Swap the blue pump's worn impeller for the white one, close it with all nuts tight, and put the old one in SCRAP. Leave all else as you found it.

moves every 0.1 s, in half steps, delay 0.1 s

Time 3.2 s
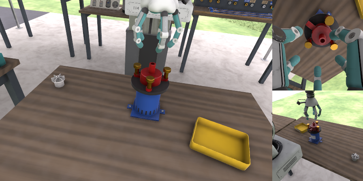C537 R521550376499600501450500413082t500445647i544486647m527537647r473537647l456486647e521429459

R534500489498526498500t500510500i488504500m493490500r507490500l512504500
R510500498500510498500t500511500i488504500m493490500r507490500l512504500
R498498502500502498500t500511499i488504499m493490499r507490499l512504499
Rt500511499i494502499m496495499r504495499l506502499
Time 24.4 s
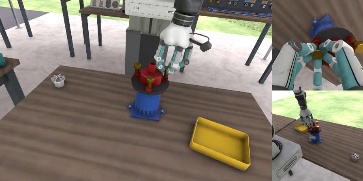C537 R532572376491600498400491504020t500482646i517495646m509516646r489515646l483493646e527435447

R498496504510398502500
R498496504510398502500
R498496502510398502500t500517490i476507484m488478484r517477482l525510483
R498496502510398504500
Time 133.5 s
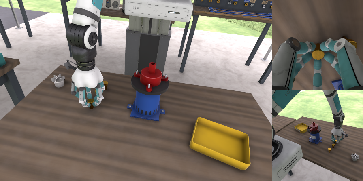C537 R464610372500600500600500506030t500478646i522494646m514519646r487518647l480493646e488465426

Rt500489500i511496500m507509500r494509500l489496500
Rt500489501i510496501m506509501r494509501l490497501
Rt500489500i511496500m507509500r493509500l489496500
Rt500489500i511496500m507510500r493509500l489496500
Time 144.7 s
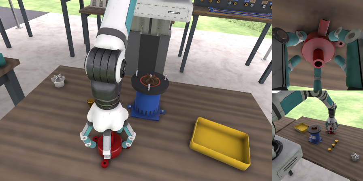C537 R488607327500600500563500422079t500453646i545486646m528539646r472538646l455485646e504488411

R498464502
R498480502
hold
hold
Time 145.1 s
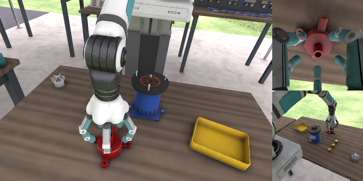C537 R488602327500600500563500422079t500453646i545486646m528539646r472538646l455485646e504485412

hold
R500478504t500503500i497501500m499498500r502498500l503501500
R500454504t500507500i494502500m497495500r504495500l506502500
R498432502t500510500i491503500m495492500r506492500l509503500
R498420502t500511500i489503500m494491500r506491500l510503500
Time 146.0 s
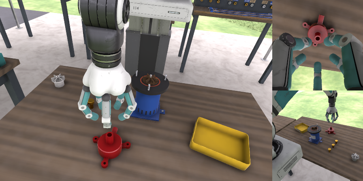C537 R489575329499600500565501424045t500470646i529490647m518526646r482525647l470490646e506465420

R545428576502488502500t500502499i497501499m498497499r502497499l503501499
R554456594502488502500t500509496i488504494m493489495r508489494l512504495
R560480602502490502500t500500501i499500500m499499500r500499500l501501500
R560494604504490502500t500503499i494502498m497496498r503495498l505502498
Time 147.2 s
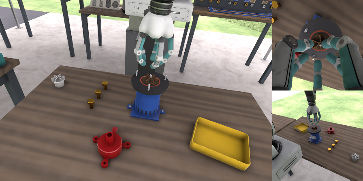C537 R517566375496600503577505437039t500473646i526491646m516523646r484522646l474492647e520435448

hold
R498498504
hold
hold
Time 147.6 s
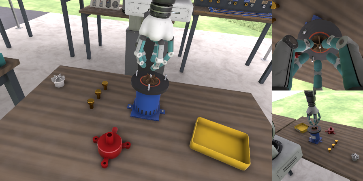C537 R517567375496600503577505437039t500473646i526491646m516523646r484522646l474492647e520435448

hold
R496498502
hold
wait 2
R498514502
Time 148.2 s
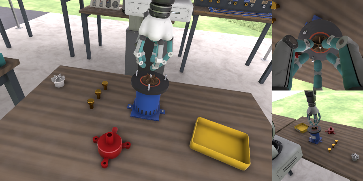C537 R517567375496600503577505437039t500473646i526491646m516523646r484522646l474492647e520435448

R498532502
R498544502
R498546502
R498540502
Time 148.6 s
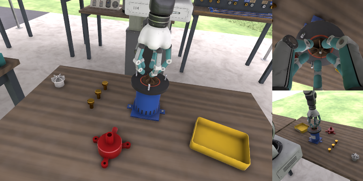C537 R517574375496600504577505437039t500473646i526491646m516523646r484522646l474492647e520437444

R498528502
R500514504
hold
hold
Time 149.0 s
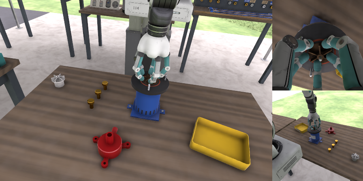C537 R517580375496600503577505437039t500473646i526491646m517522646r484522646l474492647e520440440

R498500502
Rt500501500i499501500m499500500r501500500l502500500
Rt500505500i496502500m497497500r503497500l505501500
hold
Rt500505500i495501500r503497500l505502500
Rt500505500i495501500m497497500r503497500l505502500
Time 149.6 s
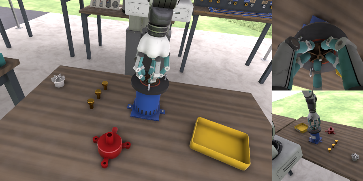C537 R517580375496600503577505437032t500478646i522493647m516520646r485520646l478493647e520440440

Rt500505500i495501500m496497500r503497500l505502500
Rt500505500i495502500m496497500r503496500l505502500
Rt500505500i495502500m496496500r504496500l506502500
Rt500505500i499500499m497498499r501500499l501500499
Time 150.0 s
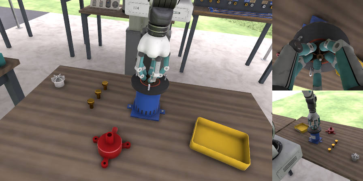C537 R517579375496600503577505437025t500484647i518495647m514517647r486517647l483495648e520440440

Rt500505500i500499499m498500499
Rt500505500r501501499
Rt500505500
Rt500505500
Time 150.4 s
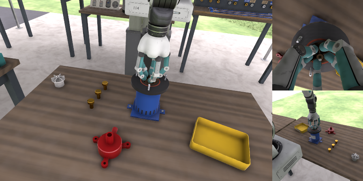C537 R517580375496600503577505437021t500490647i518494646m514517647r486518647l482495647e520440440

Rt500505500
Rt500502499i499500499r502499499l502500499
Rt500513491i481506489m487484489r513484489l519505489
Rt500524480i466511474m477471474r522471474l534510473
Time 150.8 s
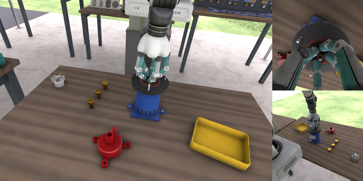C537 R517580375496600503577505437019t500493647i518495646m514518647r486518646l482495646e520440440

Rt500530472i460512462m473464460r527464461l541512460
Ri466506470m474467463r525467464l535504468
R498500504498500496500i467505470l535502469
R500500502494500492500t500528475r525468464
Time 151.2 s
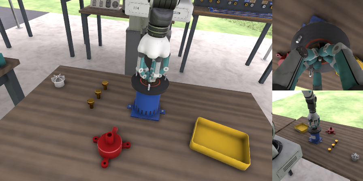C537 R517580375497600503577504437011t500495644i511501642m512514645r489514645l489501642e520440440

Ri467504471
R500500500
hold
Rm474469464l535502470
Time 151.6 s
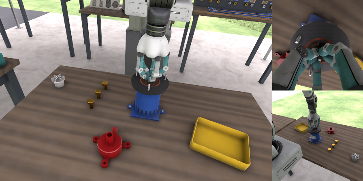C537 R517580375499600500577501437010t500495644i511500642m511513645r489513644l489500642e519440441

R500500502
R498498502
R498496502t500529474i466503471r526470464l535501470
R498494502
R498490502
R498488502
R498484502
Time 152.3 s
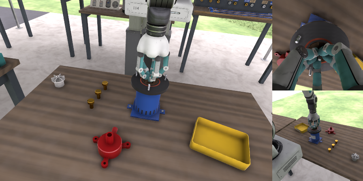C537 R517580374499600501577501437010t500495645i511500643m511513644r489513644l489500643e519440441

R498480502i466502471m474470464l535500470
R498480502
R498478502
R498476502
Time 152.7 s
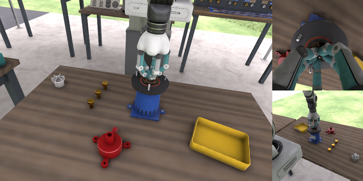C537 R517578374499600500577501437010t500494645i511499643m511512644r489512644l489500643e519439442

R498474502t500530473i466502471m474471464r526471465l535499470
R498464502
R498464504
R498466504
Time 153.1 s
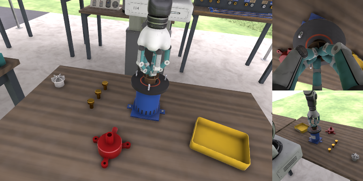C537 R517572374500600500577501437010t500494645i511499643m511512644r489512644l489499643e519436446

R496470502i466501471r527472465l536498470
R496470502
R498470502
R498470504
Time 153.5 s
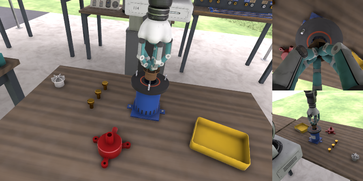C537 R517568374500600500577500437010t500494645i511499643m511512644r489512644l489499643e519435448

R498472504i465500470m473472464l536497469
R498480502
R498498500i465509465m476470465r524470465l536508464
R498504502
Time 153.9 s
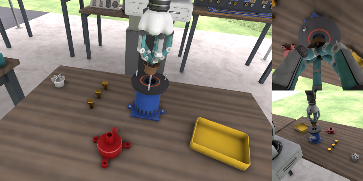C537 R517563375499600500577500437008t500494645i511499643m510511644r490511644l489499643e519433451

hold
hold
hold
hold
R508480498
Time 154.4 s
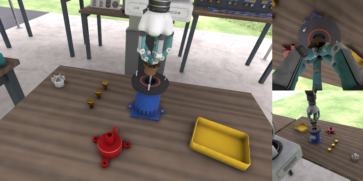C537 R517564375499600500577501437008t500494644i511499643m511511644r490512644l489499643e519433450

R520464489
R543470476
R565488464
R584498449
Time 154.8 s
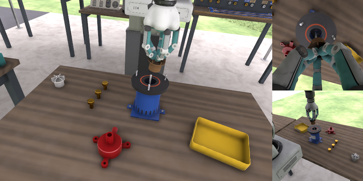C537 R524559370499600500577501437008t500494644i511499643m511511644r490512644l489499643e522434449

R596498442
R602496442
R604498440
R604506440
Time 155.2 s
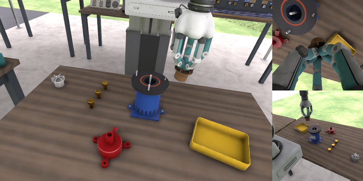C537 R545559357499600501577501437008t500494644i511499643m511511644r490512644l489499643e532441440

R604518440
R598538444
R588558449
R569578459
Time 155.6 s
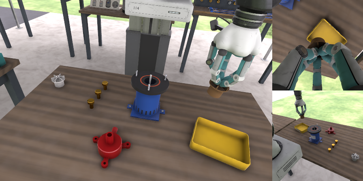C537 R568565344499600501577501437008t500494644i511499643m511511644r490512644l489499643e542457428

R549590472
R527588485
R514578493
R504560498
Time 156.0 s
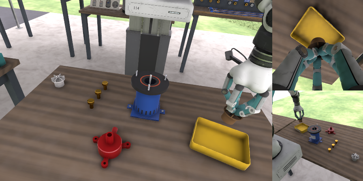C537 R577582338499600501577501437008t500494644i511499643m511511644r490512644l489499643e547469421

R500544500
R498522502
hold
hold
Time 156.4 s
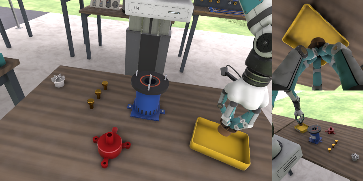C537 R578593337499600501577501437008t500494644i511499643m511511644r490512644l489499643e549476419

hold
hold
R498514502
R498534502
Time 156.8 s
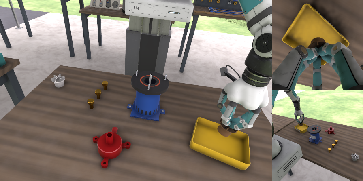C537 R578594337500600500577501437008t500495644i511499643m511511644r490512644l489499643e549477418

R496546502
R498546502
R498540502498500498500
R498528502
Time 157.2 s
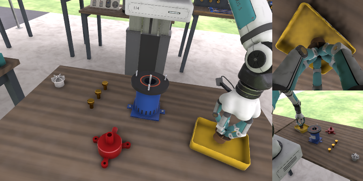C537 R578605337500600500577500437008t500495644i511499643m511511644r490512644l489499643e549483416

R498514504
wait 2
Rt500529475i466509467m477471466r523471467l535507466
Rt500515486i478505480m483481479r516480480l523504480
Rt500486499i506496498m500504497r499503497l494495498
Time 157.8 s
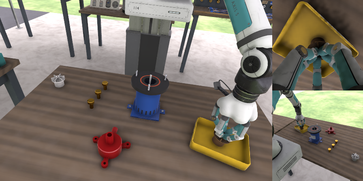C537 R578606337500600499577499437008t500494645i511499643m511511644r490512644l489499643e549484416

Rt500470501i528489503m514522502r486521502l472488503
Rt500464503i532488505m516527504r484527505l467488505
Rt500471503m517528505r483528505l472491505
Rt500487501i512496501m508513501r492513501l488496501
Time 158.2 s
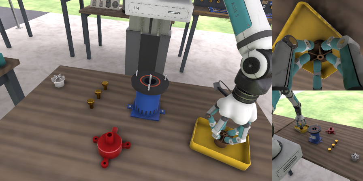C537 R578607337500600500577500437048t500468646i531491645m520526645r480526645l470490645e549484416

Rt500497500i503499500m502502500r498502500
hold
Rm498497500
R498496502r501498500
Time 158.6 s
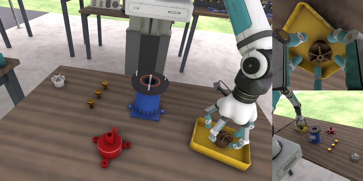C537 R578607338500600500577500437075t500455646i542486646m527537646r473537646l458486646e549484416

R498492502m499499500
R498486502
R498478502
R498470502
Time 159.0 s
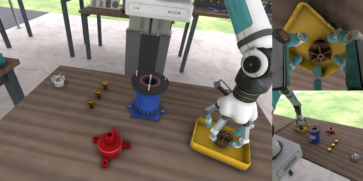C537 R578605338500600500577500437072t500456646i542486646m526536646r474536647l458486646e549483416

R498460502
R498450502
R500432502
R498418502
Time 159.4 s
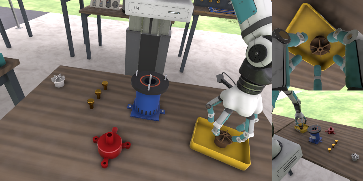C537 R578596337500600500577500437072t500456646i542486646m526536646r474536647l458486646e548476419

R492402506
R480392511
R457394520
R431408531502502500500
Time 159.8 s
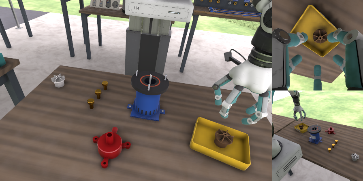C537 R575575339500600499577499437072t500456646i542486646m526536646r474536647l458486646e544461425

R409436539
R396462546500502500500
R388484550500502502500
R386494550502502502500
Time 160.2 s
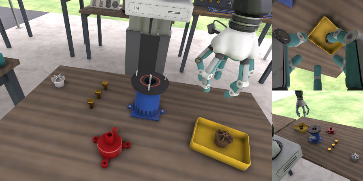C537 R558563346501600499577499436072t500456646i542486646m526536646r474536647l458486646e536449432

R388498550502502500500
R388498550500502500500
R386498550500502502500
R386498550500502502500
